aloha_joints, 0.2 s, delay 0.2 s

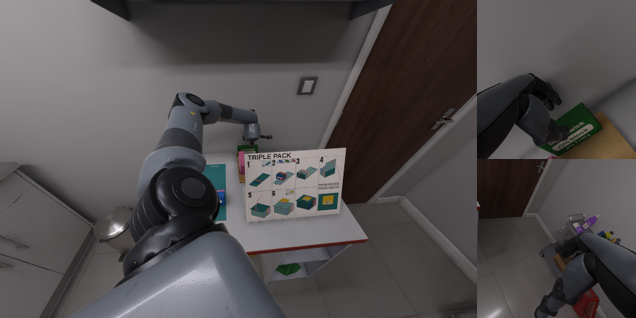R joints -31 61 71 132 90 -97 10, 327 -497 415, 0 0 -100, 100 0 0, 96, tips 17 -13 122, 29 106 123, 6 107 125, -18 107 121. L joints 56 84 -85 64 -129 41 -93, 568 663 108, 11 19 -98, -47 -85 -22, 41, tips 17 -18 123, 26 -75 125, 6 -75 124, -15 -76 121. Torso joints 753. Base. Head 57 43. Camera 95 69 674, 40 61 -68, 84 -55 0
[0.981, 1.469, -1.490, 1.114, -2.257, 0.723, -1.629, 0.42, 0.017, -0.018, 0.123, 0.026, -0.075, 0.125, 0.006, -0.075, 0.124, -0.015, -0.076, 0.121, -0.544, 1.066, 1.245, 2.309, 1.573, -1.697, 0.175, 1.00, 0.017, -0.013, 0.122, 0.029, 0.106, 0.123, 0.006, 0.107, 0.125, -0.018, 0.107, 0.121, 0.753, 0.000, 0.000, 0.000, 0.990, 0.745]

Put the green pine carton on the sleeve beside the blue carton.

[0.957, 1.434, -1.493, 1.065, -2.259, 0.693, -1.623, 0.43, 0.017, -0.018, 0.123, 0.026, -0.075, 0.125, 0.006, -0.076, 0.124, -0.015, -0.076, 0.121, -0.543, 1.070, 1.243, 2.312, 1.572, -1.696, 0.180, 1.00, 0.017, -0.013, 0.122, 0.029, 0.106, 0.124, 0.006, 0.107, 0.125, -0.018, 0.107, 0.121, 0.753, 0.000, 0.000, 0.000, 0.989, 0.745]
